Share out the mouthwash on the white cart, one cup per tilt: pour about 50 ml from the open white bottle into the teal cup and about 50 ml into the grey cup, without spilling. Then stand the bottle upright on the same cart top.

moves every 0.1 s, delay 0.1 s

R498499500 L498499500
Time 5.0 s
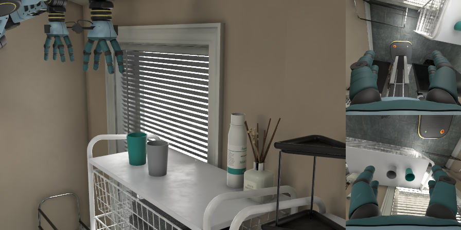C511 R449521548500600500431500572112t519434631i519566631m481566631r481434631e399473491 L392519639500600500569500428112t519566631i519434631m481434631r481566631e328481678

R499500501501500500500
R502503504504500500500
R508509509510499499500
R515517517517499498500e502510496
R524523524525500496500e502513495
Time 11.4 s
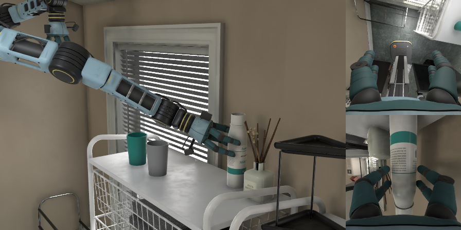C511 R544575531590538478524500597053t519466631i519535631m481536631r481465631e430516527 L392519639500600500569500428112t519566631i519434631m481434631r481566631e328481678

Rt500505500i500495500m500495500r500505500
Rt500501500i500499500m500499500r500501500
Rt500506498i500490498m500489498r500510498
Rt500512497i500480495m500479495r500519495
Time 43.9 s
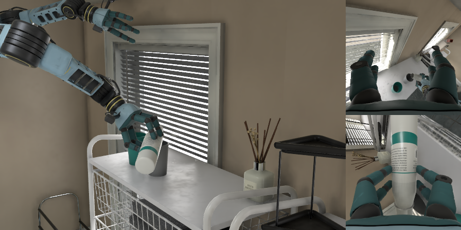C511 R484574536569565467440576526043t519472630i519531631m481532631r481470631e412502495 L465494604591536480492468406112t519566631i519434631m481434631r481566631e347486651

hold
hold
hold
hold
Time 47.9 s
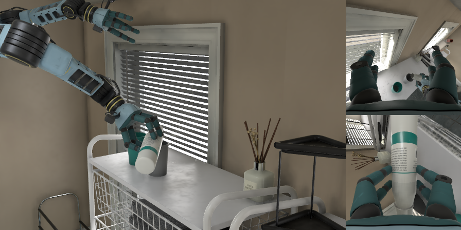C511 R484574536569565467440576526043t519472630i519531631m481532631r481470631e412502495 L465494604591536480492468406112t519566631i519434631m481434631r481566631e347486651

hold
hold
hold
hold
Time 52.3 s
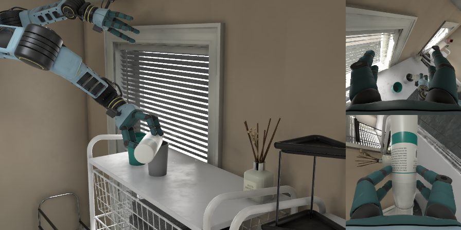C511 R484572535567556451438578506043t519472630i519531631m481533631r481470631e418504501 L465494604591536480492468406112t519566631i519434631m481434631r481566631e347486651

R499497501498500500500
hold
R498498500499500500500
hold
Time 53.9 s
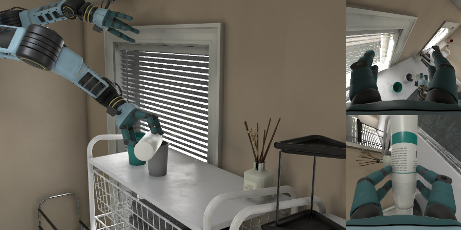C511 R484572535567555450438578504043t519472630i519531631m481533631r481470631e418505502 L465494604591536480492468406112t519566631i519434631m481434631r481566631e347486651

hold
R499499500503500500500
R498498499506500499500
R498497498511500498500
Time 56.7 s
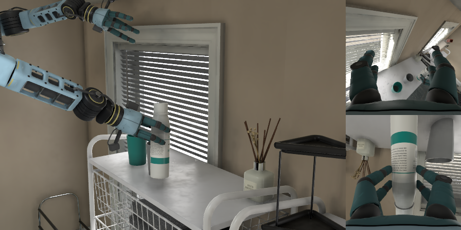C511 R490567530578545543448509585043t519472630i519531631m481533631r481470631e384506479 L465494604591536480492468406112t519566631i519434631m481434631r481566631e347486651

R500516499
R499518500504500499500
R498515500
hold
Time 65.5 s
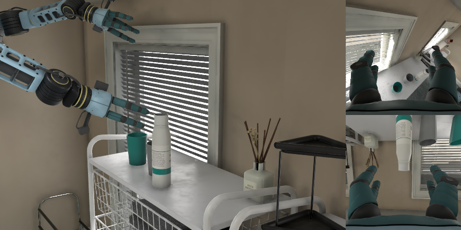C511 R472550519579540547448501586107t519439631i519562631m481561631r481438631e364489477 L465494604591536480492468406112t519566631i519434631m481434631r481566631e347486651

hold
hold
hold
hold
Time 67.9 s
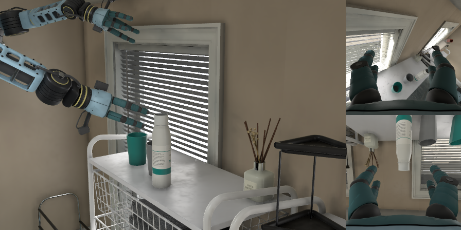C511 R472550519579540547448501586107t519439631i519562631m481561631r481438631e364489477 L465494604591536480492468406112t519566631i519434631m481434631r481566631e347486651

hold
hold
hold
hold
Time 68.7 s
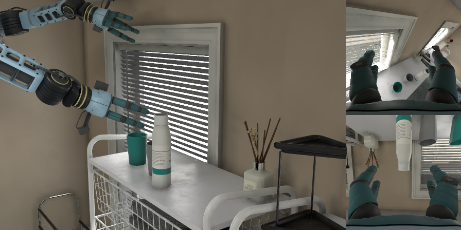C511 R472550519579540547448501586107t519439631i519562631m481561631r481438631e364489477 L465494604591536480492468406112t519566631i519434631m481434631r481566631e347486651

hold
hold
hold
hold
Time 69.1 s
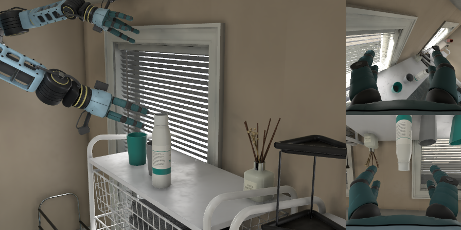C511 R472550519579540547448501586107t519439631i519562631m481561631r481438631e364489477 L465494604591536480492468406112t519566631i519434631m481434631r481566631e347486651

done
